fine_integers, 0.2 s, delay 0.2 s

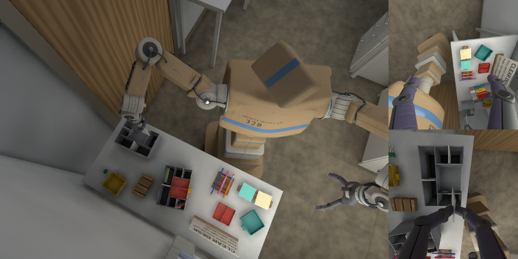R 127 -593 234, -1 0 -100, -93 36 0, 0, tips 0 -5 145, 0 7 146. L 372 213 383, -9 -27 -96, 90 -43 3, 126, tips 0 75 146, 0 -74 147. Base. Camera 459 -303 1316, -30 -3 -95, -9 100 0
12678,-59328,23359,17698,-25873,-2,0,0,-482,14454,0,721,14560,37174,21321,38253,24921,15670,-3354,12610,0,7455,14602,0,-7402,14657,0,0,0

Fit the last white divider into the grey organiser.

12442,-59465,23353,17722,-25906,28,0,0,2830,11951,0,-4167,9962,36934,21154,38404,24930,15659,-3321,12610,0,7455,14602,0,-7402,14657,741,2709,339
